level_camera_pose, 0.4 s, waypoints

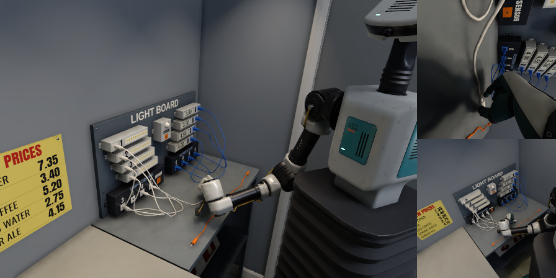R 67 686 1047, 51 64 57, -72 -5 70, 11, tips 15 29 125, 15 65 126, 6 43 74, -10 41 66, -22 39 60. Base. Camera 701, 2 38 93, 100 -6 0
R517672512551564557428495570011t500500500i500500500m500500500r500500500l500500500 B500500500

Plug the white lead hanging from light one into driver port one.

R517673511552564556428496570011t501500500i500500499m500500499
